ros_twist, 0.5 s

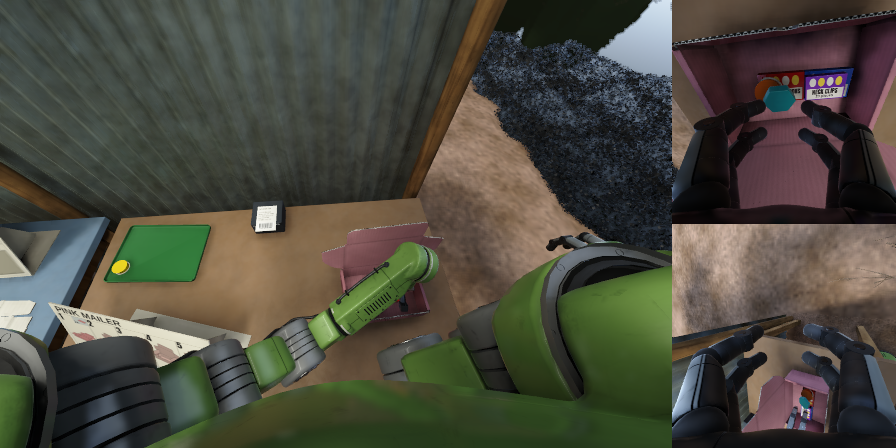R 247 -578 325, 47 -17 -87, -88 0 -47, 43, tips 18 -30 146, 18 30 147, -18 30 147, -18 -29 147. L 303 -210 122, 12 -1 -99, 15 99 1, 38, tips 19 26 146, 18 -28 146, -18 -28 147, -18 26 147. Base. Camera 99 -13 853, 52 -7 -85, -14 -99 0

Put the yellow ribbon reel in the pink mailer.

right_twist: {linear: {x: 0.000, y: 0.001, z: 0.000}, angular: {x: 0.00, y: 0.00, z: 0.00}}
right_gripper: {position: 0.044}
right_thumb: {thumb_x: 0.000, thumb_y: 0.000, thumb_z: 0.000}
right_index: {index_x: 0.000, index_y: 0.000, index_z: 0.000}
right_middle: {middle_x: 0.000, middle_y: 0.000, middle_z: 0.000}
right_ring: {ring_x: 0.000, ring_y: 0.000, ring_z: 0.000}
left_twist: {linear: {x: 0.004, y: 0.229, z: 0.049}, angular: {x: 0.03, y: 0.04, z: -0.48}}
left_gripper: {position: 0.058}
left_thumb: {thumb_x: 0.000, thumb_y: 0.008, thumb_z: 0.000}
left_index: {index_x: 0.000, index_y: -0.005, index_z: 0.000}
left_middle: {middle_x: 0.000, middle_y: -0.005, middle_z: 0.000}
left_ring: {ring_x: 0.000, ring_y: 0.009, ring_z: 0.000}
cmd_vel: {linear: {x: 0.000, y: 0.000}, angular: {z: 0.000}}
